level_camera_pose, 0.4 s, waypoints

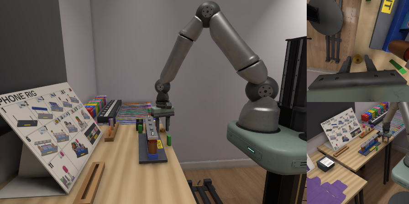R 45 314 831, 0 100 0, -94 0 -35, 41. Base. Camera 1129, 0 20 98, 100 1 0
R511579458500600500406500465041 B500500500

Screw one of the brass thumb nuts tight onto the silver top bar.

R511579458500600500406500465001
